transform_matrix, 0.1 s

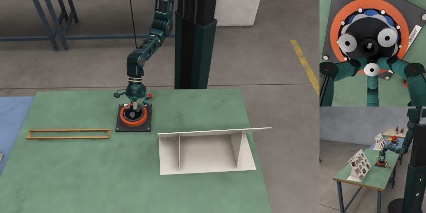R 454 177 877, 0 0 -100, -76 -65 0, 20, tips 0 -19 153, 15 9 152, -16 9 153. Base. Camera 882 886 1859, -40 -50 -77, -75 66 -4
matrix: 0.648 -0.761 -0.004 0.454 -0.761 -0.648 0.003 0.177 -0.005 0.001 -1.000 0.877; gripper: 0.020; thumb: 0.000 -0.019 0.153; index: 0.015 0.009 0.152; middle: -0.016 0.009 0.153
base: 0.000 0.000 0.000

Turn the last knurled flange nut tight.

matrix: 0.813 -0.582 -0.005 0.454 -0.582 -0.813 0.002 0.177 -0.005 0.001 -1.000 0.879; gripper: 0.022; thumb: 0.000 -0.021 0.153; index: 0.016 0.010 0.152; middle: -0.017 0.010 0.153
